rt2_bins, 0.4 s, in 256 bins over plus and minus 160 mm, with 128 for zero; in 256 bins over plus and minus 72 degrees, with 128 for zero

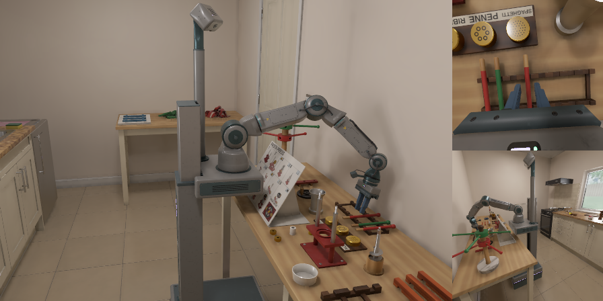R 581 -236 58, -26 0 -97, 0 100 0, 28. Base. Camera -287 -1566 760, 19 94 -29, 98 -19 1

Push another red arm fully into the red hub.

0 128 128 105 128 128 128 191 128 128 128
